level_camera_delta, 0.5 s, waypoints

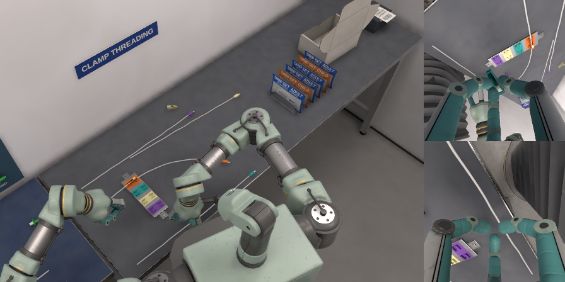R -56 1331 655, -3 100 4, -31 3 -95, 13, tips 0 -14 132, 13 8 133, -13 7 133. L -270 1201 625, 38 85 36, -68 0 73, 9, tips 0 15 147, 9 -7 146, -9 -7 146. Base. Camera 1368, 1 81 59, 100 -2 0

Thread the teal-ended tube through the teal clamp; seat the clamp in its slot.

R499539501495502497499t500500500i499500500m500500500 L500500500500500500491t500496498i498503499m502503498 B500500500
